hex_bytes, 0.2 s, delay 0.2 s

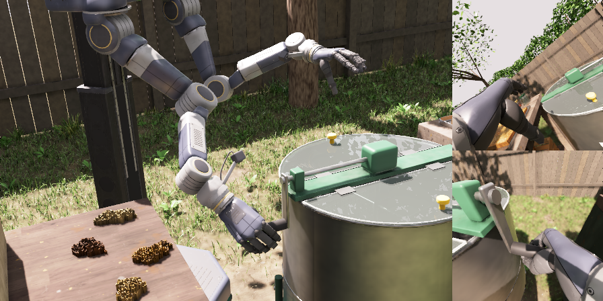R 73 666 1008, 60 77 23, 38 -1 -93, 0, tips 13 44 123, 21 50 124, 5 49 124, -12 47 122, -27 49 109. L 327 435 1476, 40 71 -58, -40 70 59, 96, tips 15 12 123, 21 -106 124, 4 -106 125, -13 -107 122, -28 -104 102. Camera 1488, -2 40 92, 100 6 0

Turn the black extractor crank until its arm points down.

8067DE7F780D7F87FEFF88028247EA8078218198008008008008008008008008007F48167E48007FF7FF000800800800800800800800800800800800800800800800
